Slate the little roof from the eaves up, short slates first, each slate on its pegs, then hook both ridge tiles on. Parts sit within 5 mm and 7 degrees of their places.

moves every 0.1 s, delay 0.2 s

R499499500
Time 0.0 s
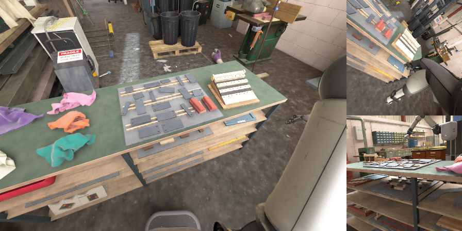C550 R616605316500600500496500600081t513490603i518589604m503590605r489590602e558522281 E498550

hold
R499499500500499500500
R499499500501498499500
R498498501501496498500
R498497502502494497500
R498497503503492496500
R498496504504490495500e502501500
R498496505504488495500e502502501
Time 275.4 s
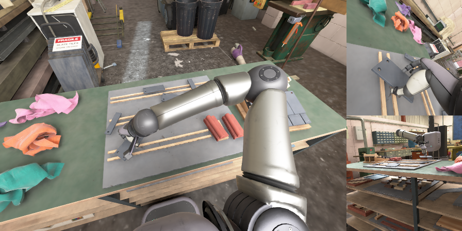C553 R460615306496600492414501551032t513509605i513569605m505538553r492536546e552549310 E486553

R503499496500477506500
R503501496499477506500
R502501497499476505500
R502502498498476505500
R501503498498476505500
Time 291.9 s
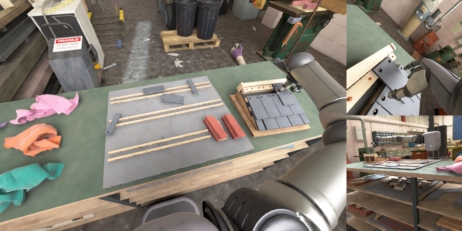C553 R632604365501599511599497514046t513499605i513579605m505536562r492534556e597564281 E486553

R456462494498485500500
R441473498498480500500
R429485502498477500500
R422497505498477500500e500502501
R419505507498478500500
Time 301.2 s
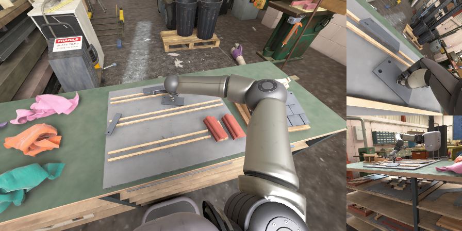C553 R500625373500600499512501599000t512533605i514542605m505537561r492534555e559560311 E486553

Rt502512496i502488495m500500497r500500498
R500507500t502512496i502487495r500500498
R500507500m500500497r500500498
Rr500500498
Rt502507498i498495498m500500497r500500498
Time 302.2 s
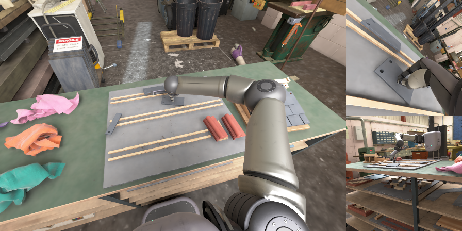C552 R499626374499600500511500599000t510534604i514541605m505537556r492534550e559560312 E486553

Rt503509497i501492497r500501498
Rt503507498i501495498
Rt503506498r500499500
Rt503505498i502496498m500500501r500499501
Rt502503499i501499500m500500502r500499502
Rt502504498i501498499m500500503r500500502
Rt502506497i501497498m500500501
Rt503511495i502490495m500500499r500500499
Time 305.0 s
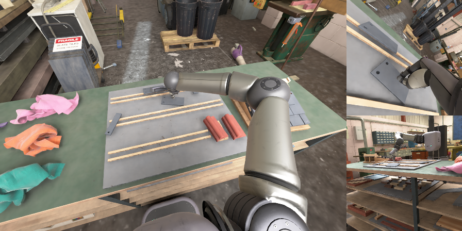C553 R500622373500600499511501599000t508539602i517538604m505537559r492535552e559558310 E486553

R499509499t503498501i500502501
R499506499m500500501r500500501
Rt503501500i501500500
Rt504504499i501497499m500499500r499500500
Rt504505499i500496498m500500498r500500498
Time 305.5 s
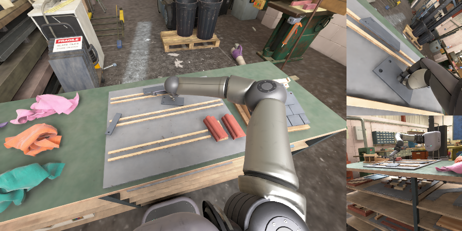C553 R500626374499600501511500599000t508539602i517537604m505537558r492535552e559561311 E486553

hold
Rt504503500i498498499m500500498r500500498
Rt505507498i499495497m500500498r500501498
R499503501m500500498
R500500501t505502500i499499499
R500494501t506507499i500495498m500501498r500500499
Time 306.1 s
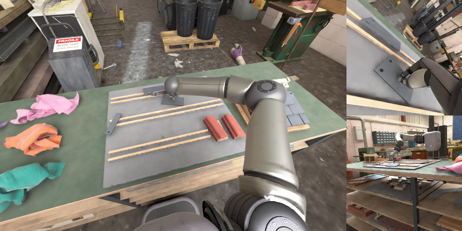C552 R500626374500600500511500599000t507541602i516535603m505537556r491535549e559561312 E486553

R500487500t506507498r500500498
R500483499t507507498m500501498
R499483498t506494502i499506502m500500501r500500501
R499488499m500499504r500499504
R499494499m500499506r500498506
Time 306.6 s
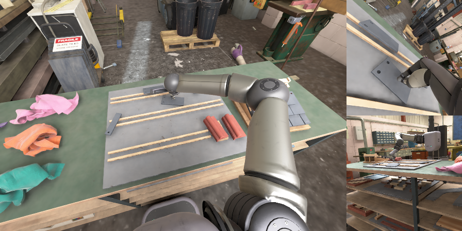C553 R500623373500600500511500599000t507541602i515536603m505538554r492536547e559559310 E486553

Rt506499501i499503501m500499505
Rt506499501m500500504r500499503
Rt505498501i500504501r500500502
hold
Rm500500501
Ri500504502
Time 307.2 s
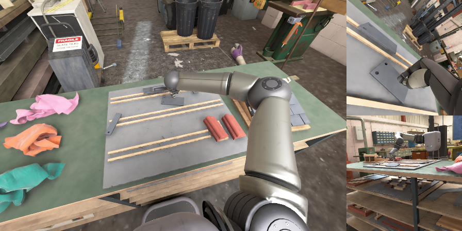C553 R500621373500600500511500599000t507538603i515537604m505537561r492534554e560558310 E486553

hold
Rt504498501i501504502
Rt504500500i501503501
R499502499t504501500i501501501m500500498r500500498
R499509499t503498501i500504501r500500499
R499516499m500500499
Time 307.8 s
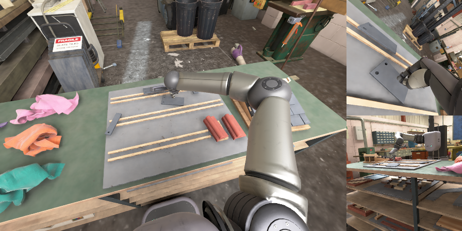C553 R500621373500600500511500599000t508538602i516537604m505537562r492534554e560558310 E486553

R499517499499500500500t503500500i501502501
R499514499t503500500m500500499r500500499e499509502
R499509499m500500498
Rr500501498
Rt503500500i500501500
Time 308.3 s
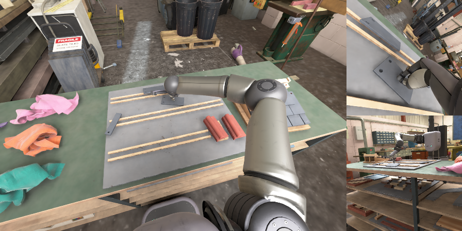C553 R500626373500600499511501599000t508539602i517538604m505537560r492534553e559560311 E486553

R499505499t504503499i500498499
Rt504507498i500494497m500500499r500500499
Rt504508498i500493497m500500497r500500498
R499505497t504507498
Ri498497499r500500498
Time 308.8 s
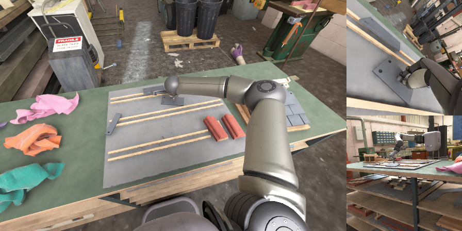C553 R500626374499600499511501599000t509542601i519534602m505537557r492535551e559561311 E486553

Rt503497502i496505502r500501499
Rt504497502i496504501m500500501r500500501
Rm500500502r500500502
Rt504496502i498503501m500500503r500499503
R501505499t506505499i501494498m500500501r500500501
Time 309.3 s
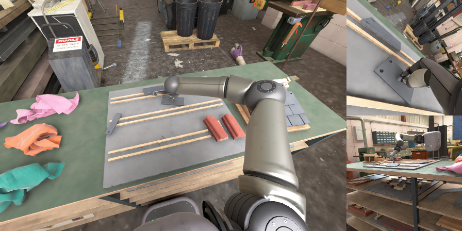C553 R499626374499600500511500599000t508542601i516536603m505537556r492535550e559561311 E486553

Rm500500498r500500498
hold
Rt506493503i499507502m500500499r500500499
Rm500499503r500499503
Rm500499504r500499504
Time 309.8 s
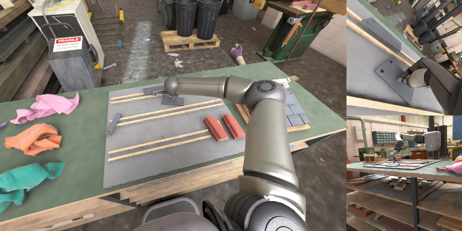C553 R499626374499600500511500599000t507543601i516535603m505537556r492535549e559561312 E486553

R501504499t506503500i500496499m500499503
R501500499t505488504i498511504m500500502r500500502
R501495499t504468504i497532504m500500502r500500502
R501490499t503461503i496542502m500500503r500500502
R500486499t504466502i497538501r500500502
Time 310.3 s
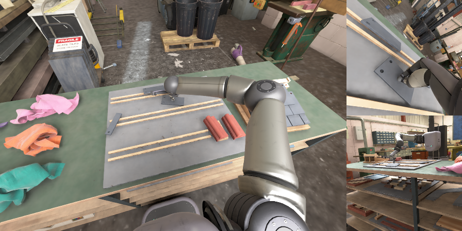C553 R499626374500600499511501599000t507541602i515537603m505536559r492534553e559561311 E486553

R500485499t503479499i500524498
R499486499t503490499i501508499
hold
hold
hold
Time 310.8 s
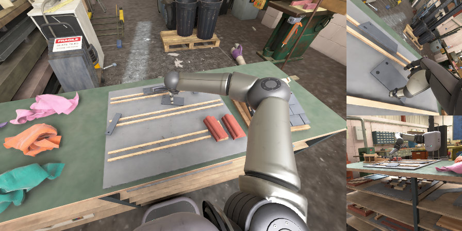C553 R500621373500600499511501599044t512501605i513579605m505536562r492534555e560558310 E486553

hold
R500507499501500499500
R500514499502500499500
R500518499
R499516499
R499511499
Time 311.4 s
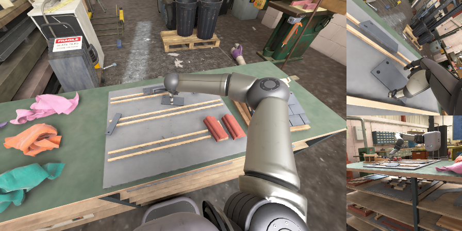C553 R500623373500600500511500599046t513500604i513579605m505536562r492534556e559558311 E486553

R499506499
hold
R500501499
hold
hold
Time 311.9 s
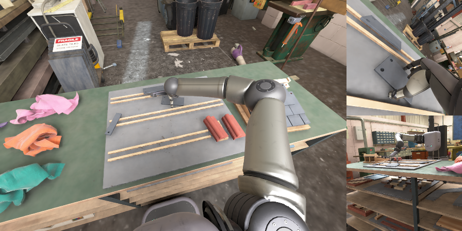C553 R500627373500600501511499599046t513500604i513579605m505536562r492534556e559560311 E486553

hold
Rt499505500i500495500
Rt499506500
Ri500495500
Rt500505500i500494500
R499500500t500505500i500499500
hold
Rt500505500
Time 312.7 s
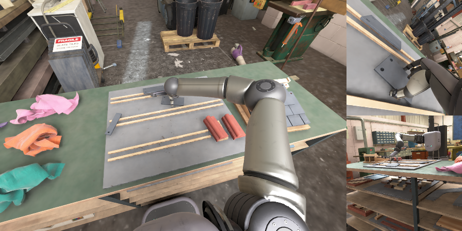C553 R500627373500600500511500599039t512504604i513574605m505536562r492534556e559560311 E486553

Rt500503500i500496500
Rt501507500i501491500m500500499r500500498
Rt501512500i501486500m500500497
Rt501513500r500500497
Rt501514499i501487499m500500497
Rm500500497r500500498
Rt501513499r500500498
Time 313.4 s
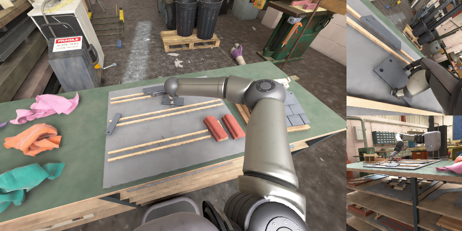C553 R500627374500600500511499599036t512506604i513572605m505536560r492534554e558560311 E486553

Rm500500497r500500498
hold
Rm500500498r500500498
Rm500500498r500500498
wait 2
R499498499m500501499r500501499
R499495499e503501499
R499492499
R499488499
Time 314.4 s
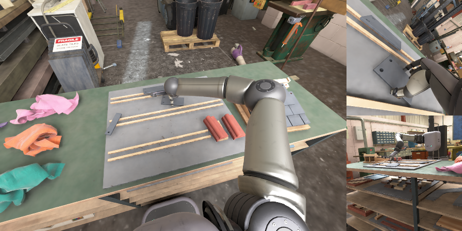C553 R500627374500600500511500599036t512506604i513572605m505537554r492534549e559560311 E486553

R499486499t500513499r500501499
R499487499t501513499i501487499
hold
R499494499
Rt501514499
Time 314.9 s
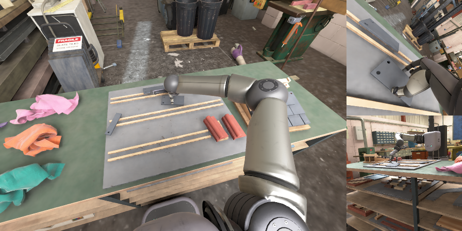C553 R500624373500600500511500599031t512509604i513568605m505537553r492536547e559559311 E486553

hold
hold
R500495498501497500500
R500493498500495500500
R501491497500490501500
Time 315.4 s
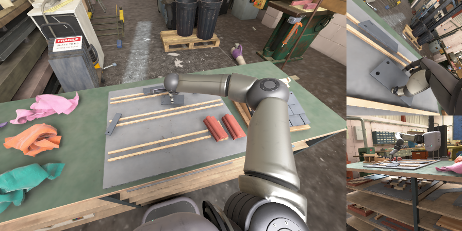C553 R500623373500600500511500599031t512509605i514567605m505537553r492536547e559559310 E486553

R501492496499487501500
R502492496499482501500
R502493495499479501500
R503493495499477501500
R504494494499477501500e519505492
